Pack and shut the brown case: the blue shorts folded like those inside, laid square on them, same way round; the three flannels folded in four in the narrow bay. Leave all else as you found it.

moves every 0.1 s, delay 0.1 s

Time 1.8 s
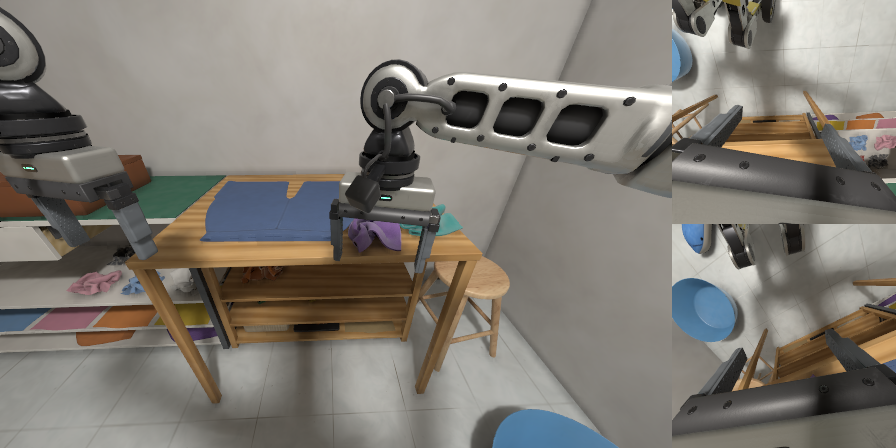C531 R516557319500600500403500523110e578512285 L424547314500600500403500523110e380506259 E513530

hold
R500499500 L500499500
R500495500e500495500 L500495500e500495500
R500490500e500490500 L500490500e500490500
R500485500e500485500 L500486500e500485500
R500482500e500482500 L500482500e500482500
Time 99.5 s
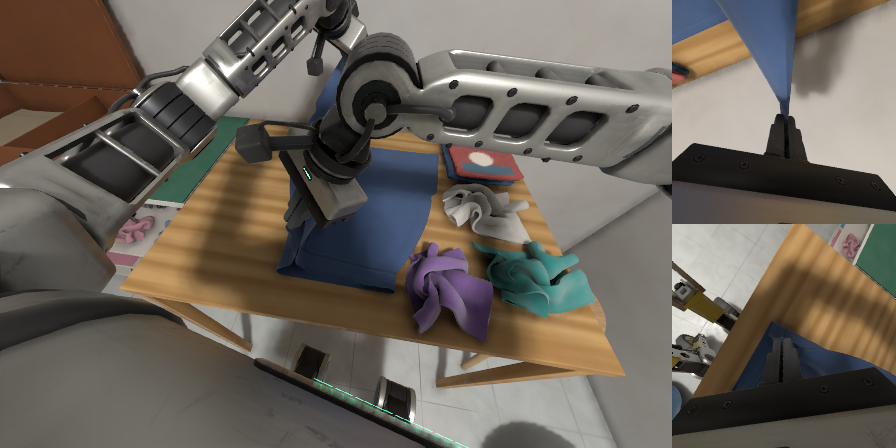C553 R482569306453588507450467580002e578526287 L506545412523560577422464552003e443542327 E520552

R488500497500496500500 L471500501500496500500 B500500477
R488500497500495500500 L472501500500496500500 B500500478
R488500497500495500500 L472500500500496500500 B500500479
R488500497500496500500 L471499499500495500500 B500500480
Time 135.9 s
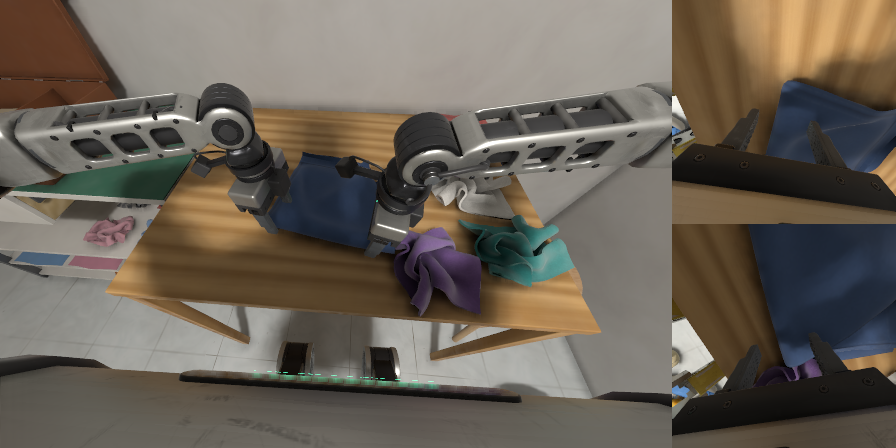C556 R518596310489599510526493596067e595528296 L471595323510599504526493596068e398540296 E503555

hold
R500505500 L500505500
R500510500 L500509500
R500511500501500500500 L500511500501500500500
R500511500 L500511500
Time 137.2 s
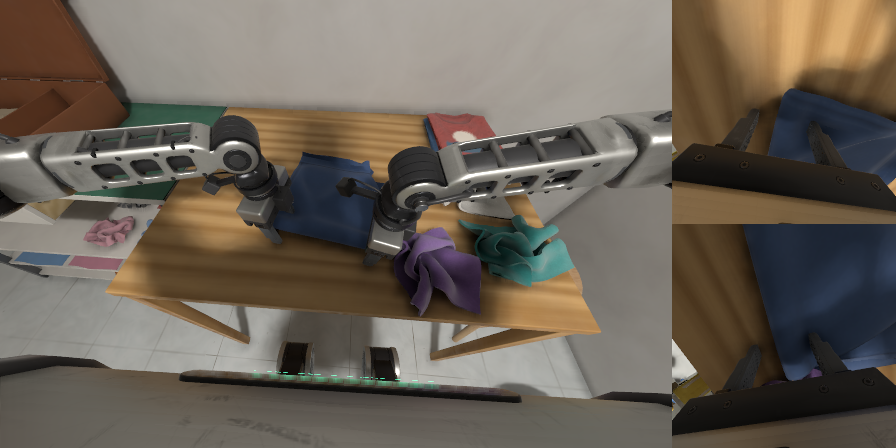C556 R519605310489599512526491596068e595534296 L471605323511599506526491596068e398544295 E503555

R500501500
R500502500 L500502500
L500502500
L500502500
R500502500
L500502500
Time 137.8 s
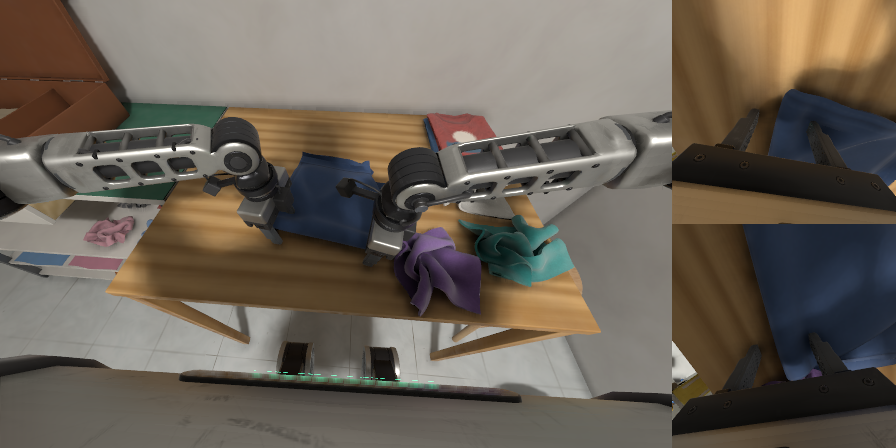C556 R519606310489599513526491596068e595534296 L471605323511599506526491596068e398545295 E503555

hold
hold
R500502500499500500489 L500501500499500500489
R500502501 L500501502
R500502502499500500489 L500502503500500501489
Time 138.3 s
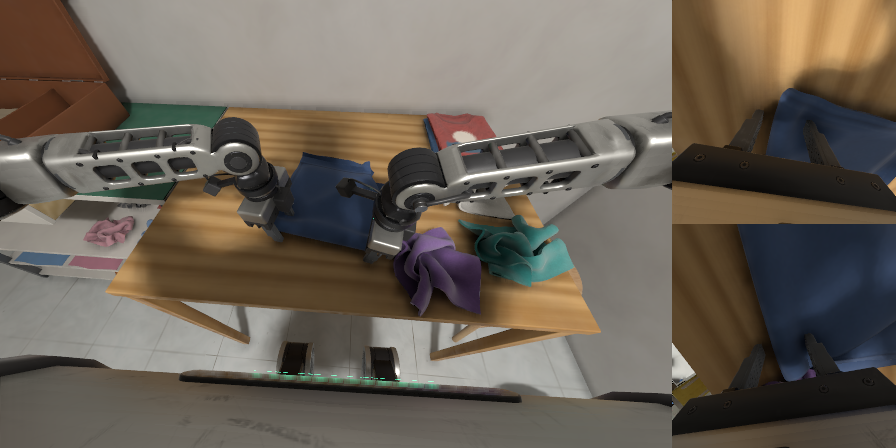C556 R519606310489599513526491596057e595534296 L472606323511599506526491596057e398545295 E503555

R501502504 L501502504
R501502504499500500488 L501502504499500500488
R501502505 L501502505
R501503504499500500490 L501502504499500500490
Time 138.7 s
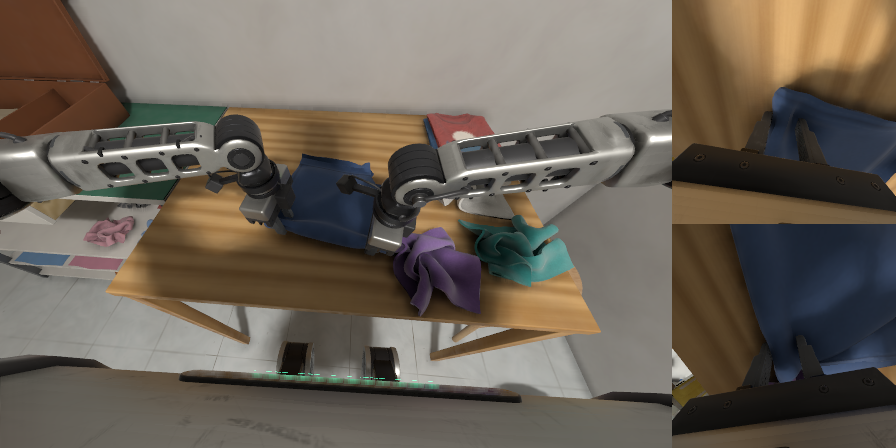C556 R519605312489599512526491596034e594534297 L472605325511599507526491596034e399545296 E503555

R502503505 L501502504
R502503504500500500490 L501503504500500500490
R502503505500500500490 L501503505500500500490
R502504505499500500491 L500504505499500501492
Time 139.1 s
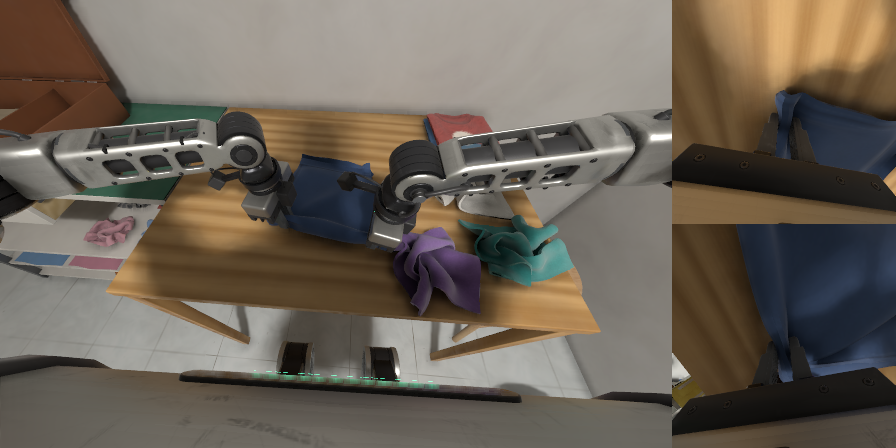C556 R519605313489599513526491596017e595534297 L473605326511599507526491596017e399545297 E503555

R502504504499500500491 L500503503499500501492
R502504503500500500493 L499504502500500500494
R502503502500501499493 L499504501500500500494
R502504502500501499494 L499504501499500500495
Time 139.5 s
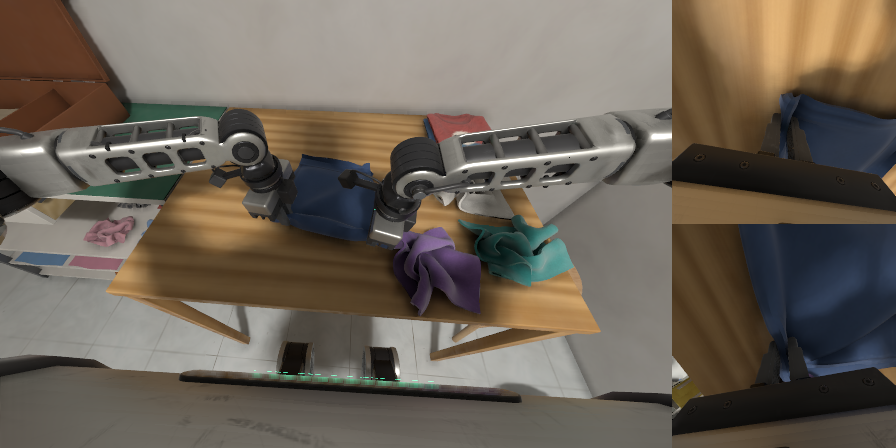C555 R519605314488599512526491596013e595534296 L473605327511599507526491596011e400545297 E503555

L499504501499500500495
R502503501 L499504501500500501495
hold
hold
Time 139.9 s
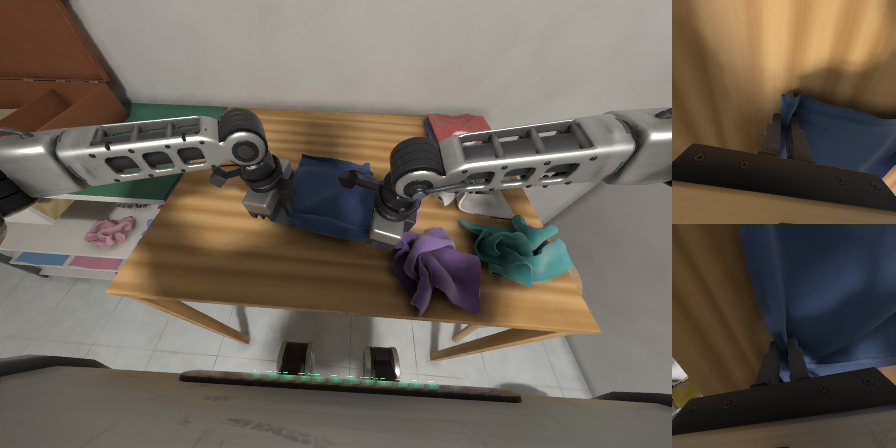C556 R519605314489599513526491596013e595534296 L473605327511599506526491596011e400545297 E503555

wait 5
R496496504500499499500 L493497502501499500500
R491489507501498499500 L488490503501497500500
R489485508501498499500 L486486503501497500500
R490483508501498499500 L487483503502498500500
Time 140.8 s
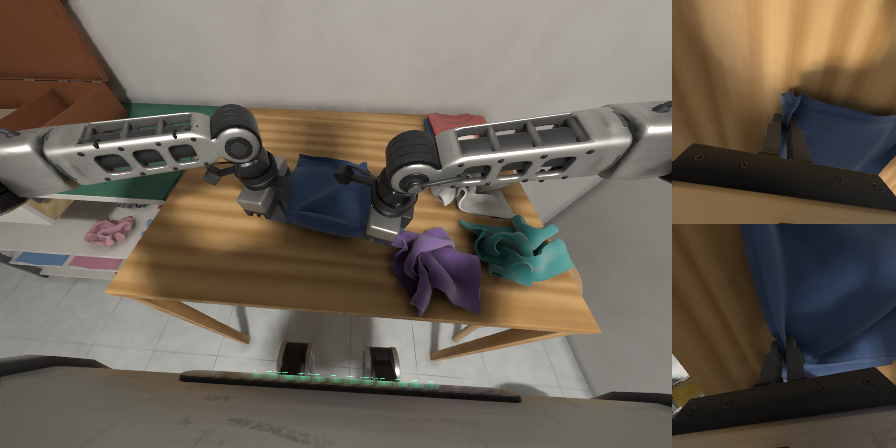C556 R517602316489599513524490596008e593533297 L470603327511599507524490597009e398543296 E503555

R491483508502498500500 L488482504502498500500
R491483508502497500500 L488483504501497500500
R491483507 L489483504501497500500
R492483507502498499500 L490483504502498500500
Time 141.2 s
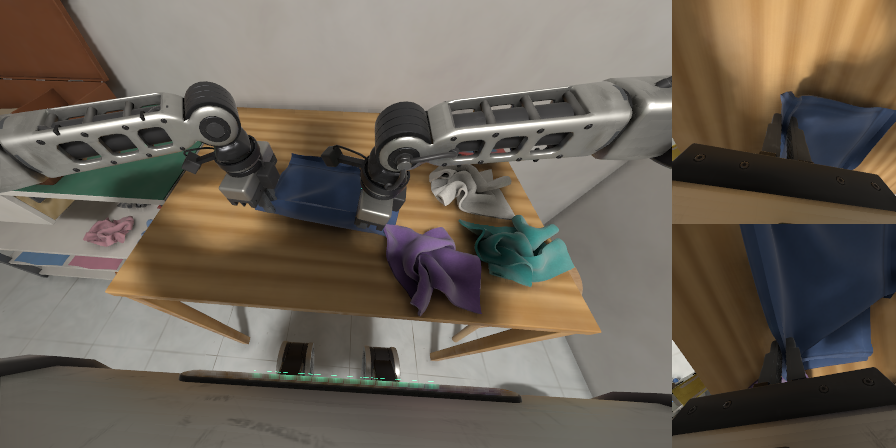C556 R513595319489598514521488597008e589529300 L465595329511599510521488597009e394540293 E503555

R497482508502497499500 L495481505502498500500
R503481510502498500500 L501480506502498500500
R506480511502498500500 L504480507502497500500
R506480510502498500500 L504479507
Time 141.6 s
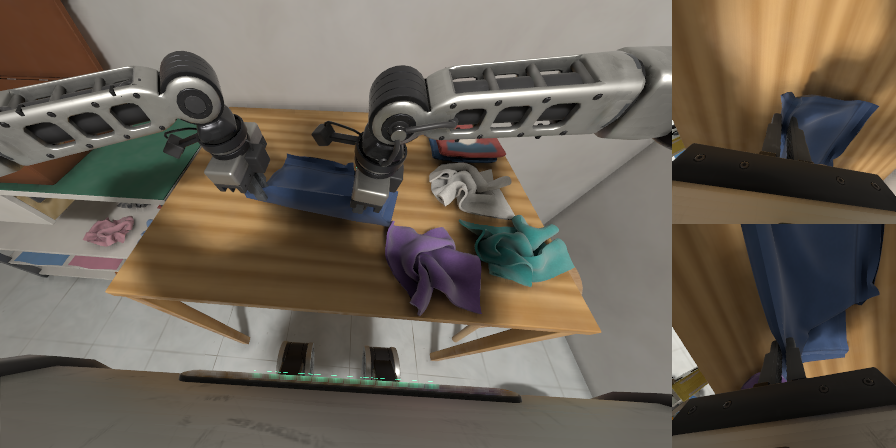C556 R511588322489598516517486597008e588525300 L463588331511599513518485597009e393537292 E503555

R506479510502498499500 L504479506501498500500
R507480510502498499500 L505479506502497500500
R506480510502498500500 L504480507502497500500
R506480510502498500500 L504480507502498500500
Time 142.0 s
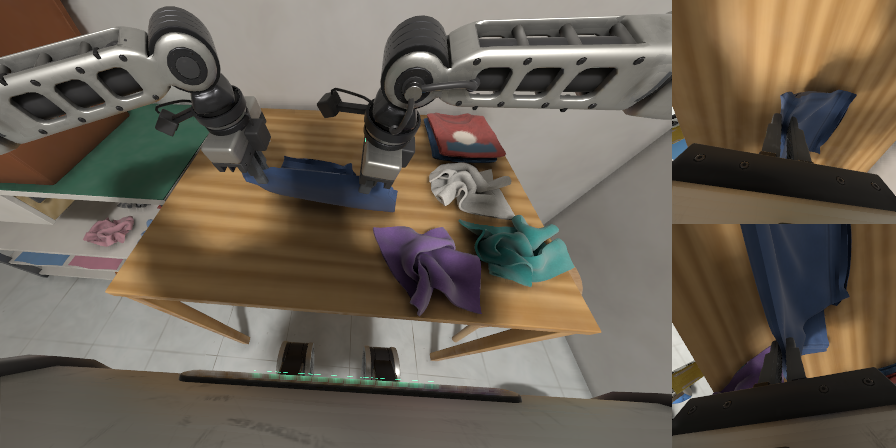C556 R514578327489598519514483597008e590521299 L466578334511598516514483598009e395533295 E503555

R506480510501498499500 L504479507502498500500e505488505
R506479510502498499500 L505479506502498500500
R508478506502498499500 L506478503502498500500
R510476502501498499500 L508476500502498500500
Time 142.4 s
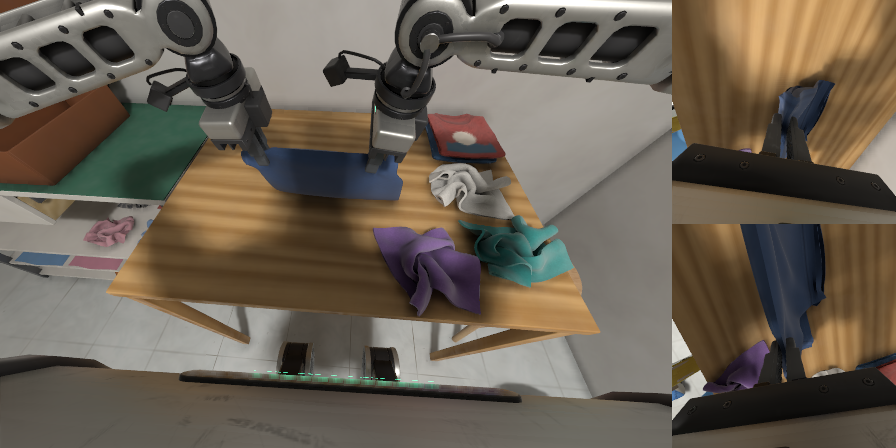C556 R516569332488597521511480597008e591517297 L468569337511598519511480597009e397529297 E503555

R510475500501498500500 L509475498
R510475501502499500500 L508475498501499500500
R509476501502499500500e506486492 L508475498502498500500
R509476500501499499500e505486492 L508475498
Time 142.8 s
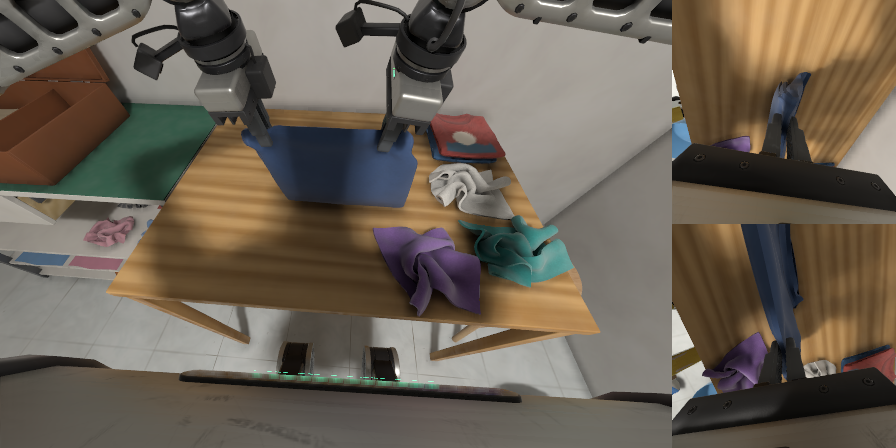C556 R520558332488597523508478597008e594513295 L472559336511597521509478597009e401525300 E503555

R510475500501499499500 L508475498501499500500
R510474501502499499500 L509475499502498500500e510483504
R510475500502499500500 L509474499
R509477500501499500500 L508476498501499500500
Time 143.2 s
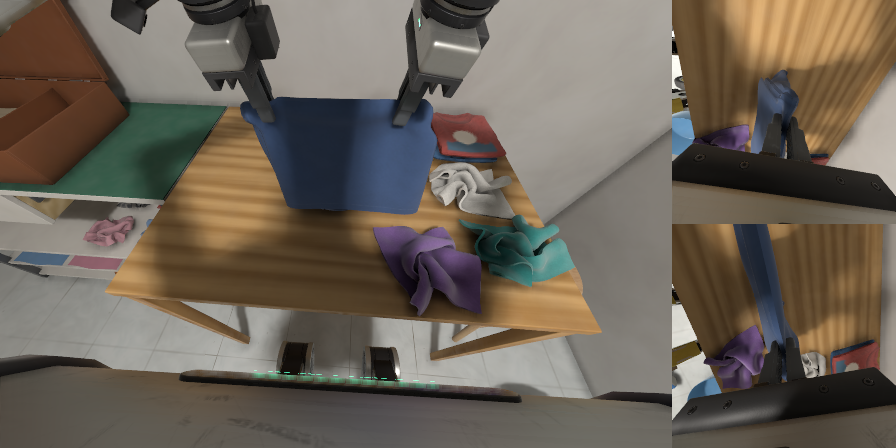C556 R524548332488596524507476597008e596507291 L475549335511597523507476597009e405518302 E503555

R506486500 L504486499501499500500
L501495499
hold
hold
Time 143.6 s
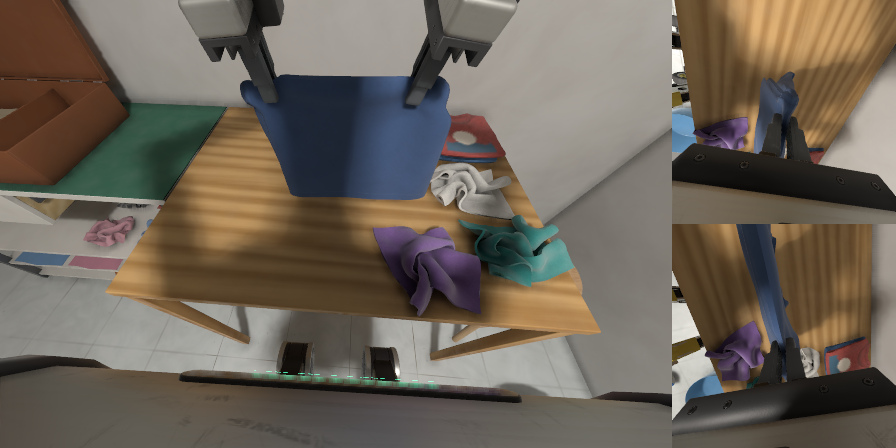C556 R526541332487596526505475597008e597505290 L478541335510596525505475597009e408515303 E503555

hold
hold
R500498500 L499498500
R500493500e500493500 L499493500e500492500
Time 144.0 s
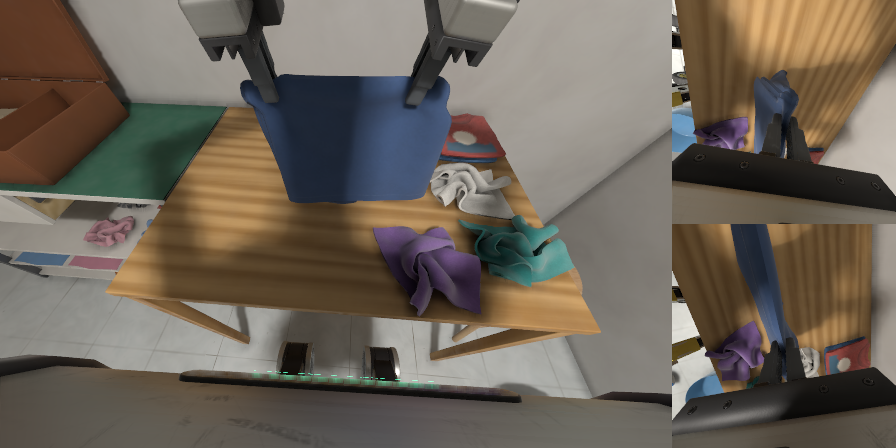C556 R527541332487596525506475597008e597505290 L478541335510596525505475597009e408515303 E503555

R501485500e500485500 L499485500e500484500
R501479500e500480500 L500479500e500479500
R501475500e499477500 L500474500e501477500
R500476500e499477500 L499475500e501477500
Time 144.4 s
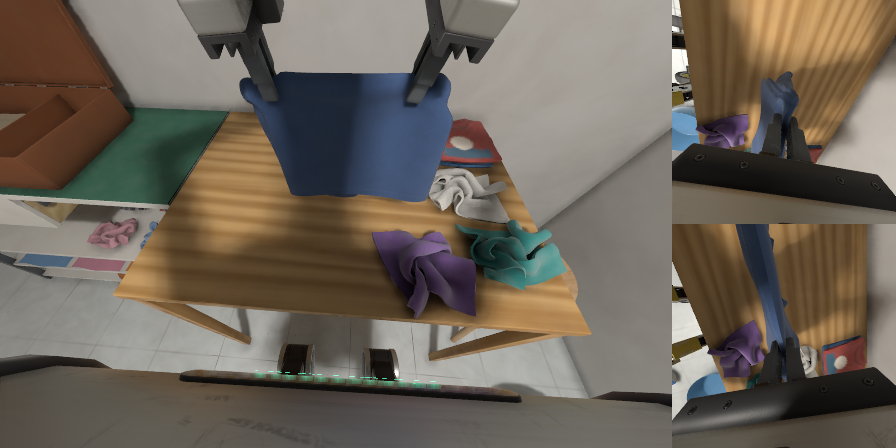C556 R527540332488596525506475597008e597505290 L478540335510596525505475597009e408514303 E503555

R500477500e500478500 L499477500e500478500
R500478500e500478500 L499478501e500478500
R500478500e500478500 L499478501e500478500
R500479500e500479500 L499479500e500478500
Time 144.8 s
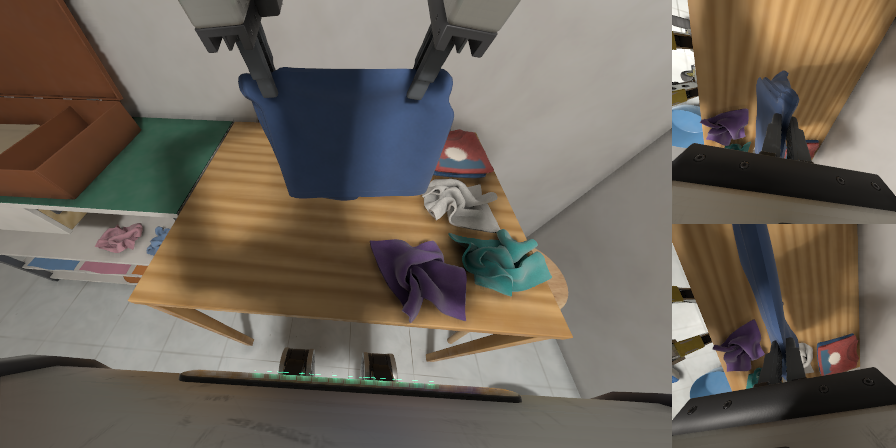C556 R527539332487596525506475597008e597504290 L478539335510596525505475597009e408514303 E503555

R501480500e500479500 L499479500e500479500
R501480500e501479500 L499480500e500479500
R500482500e501480500 L499482500e499479500
R500487500e501483500 L499487500e498483499
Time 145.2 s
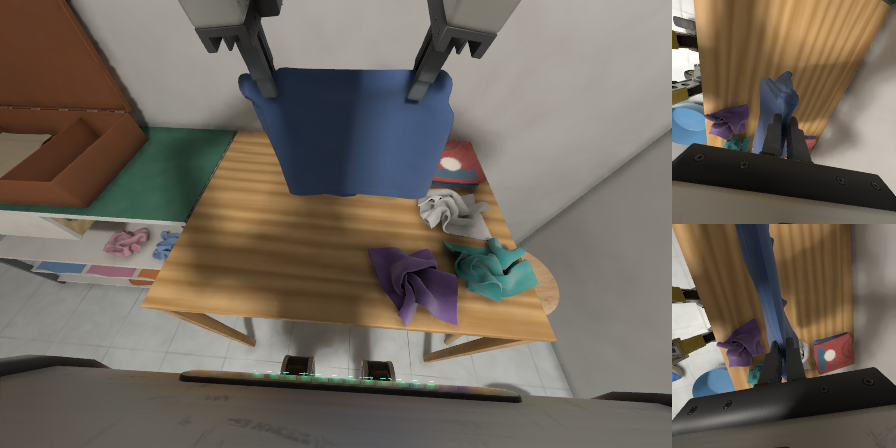C556 R527539332488596525505475597008e597504290 L478539335510596525505475597009e408514303 E503555

R501494500 L499494500
hold
hold
hold
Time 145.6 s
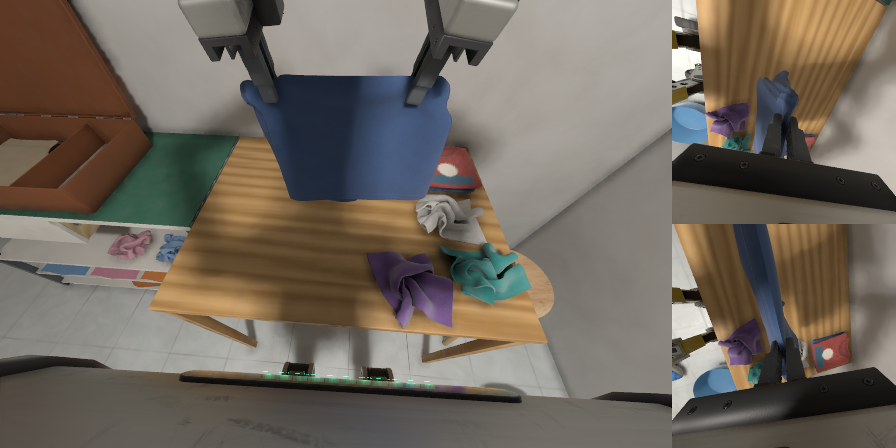C556 R527540332487596525506475597008e597505290 L478541335510596525505475597009e408514302 E503555

R500500500
hold
hold
hold
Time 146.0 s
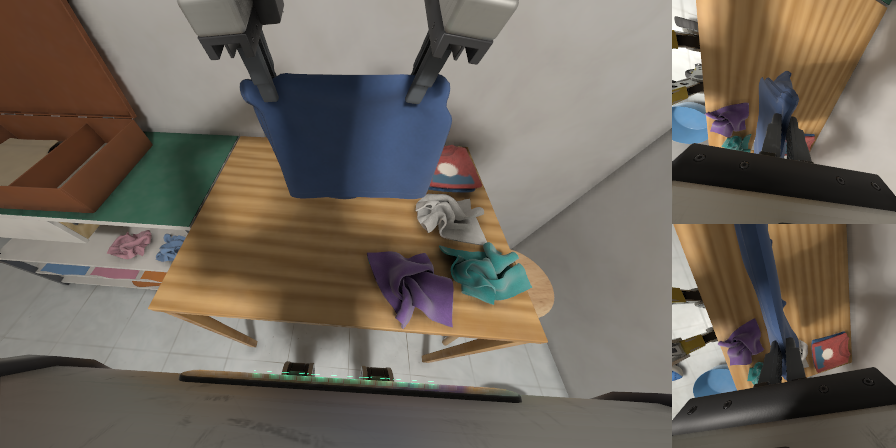C556 R526540332487596526506475597008e597505290 L478541335510596525505475597009e408514302 E503555

hold
hold
hold
hold
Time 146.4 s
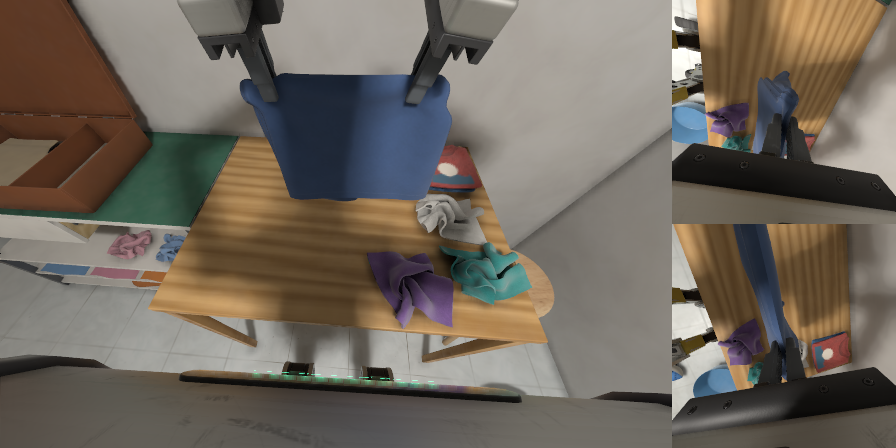C556 R526540332487596525506475597008e597505290 L478540335510596525505475597009e408514302 E503555

hold
hold
hold
R500500500 L501500500
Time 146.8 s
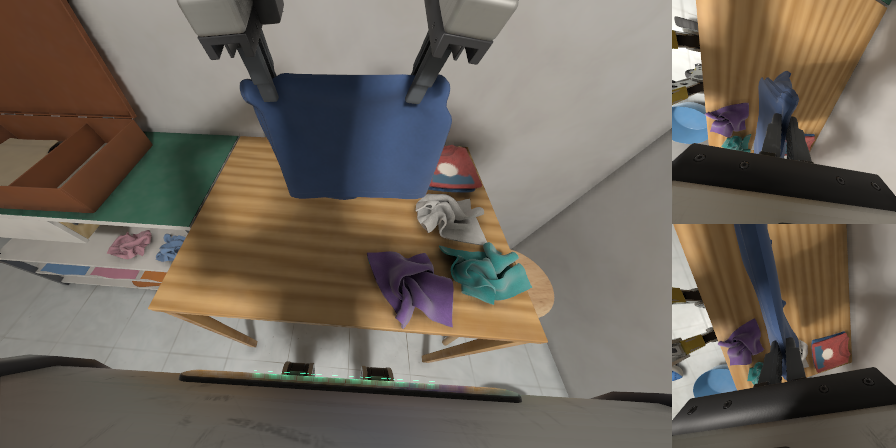C556 R526540332487596525506475597008e597505290 L478540335510596525505475597009e408514302 E503555

R499500500
L501499500
hold
hold
